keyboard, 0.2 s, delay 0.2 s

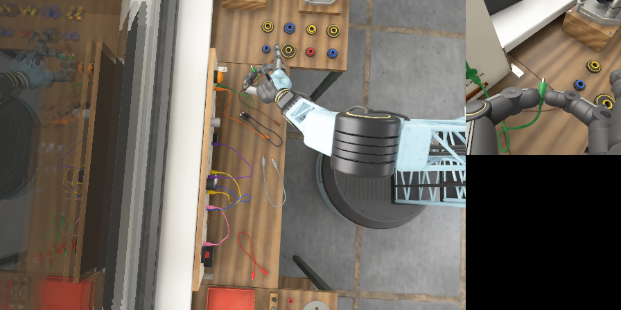R 89 1334 411, -42 64 65, 82 -4 57, 4, tips 0 -16 159, 30 102 173, 0 11 161, -30 95 176. Base. Camera 1467, 1 100 9, 100 -1 0

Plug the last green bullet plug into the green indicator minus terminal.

> a5 r7 s3 q6 j1 x4 thumb 0 1 -1 middle 0 -2 -2 ring 0 1 -1
